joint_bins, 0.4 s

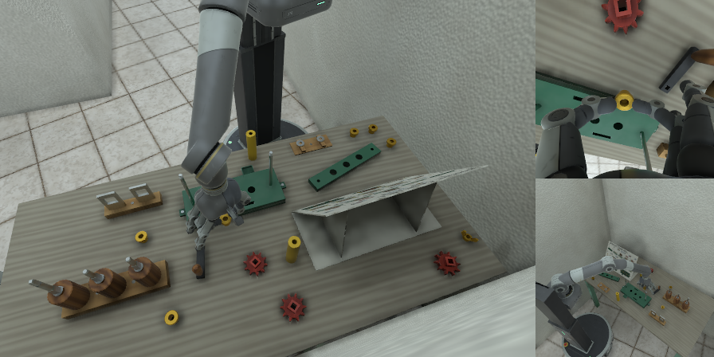R joints 49 73 4 59 -21 57 30, 539 -514 72, 0 0 -100, 1 -100 0, 23, tips 0 -25 158, 30 98 175, 0 22 160, -30 96 176. Torso joints 877. Base. Camera 891 -602 781, -47 31 -83, 56 83 0

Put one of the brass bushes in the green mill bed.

152 106 150 171 103 106 45 14 128 128 128 128 125 129 128 128 128 128 127 128 127 128 128 128
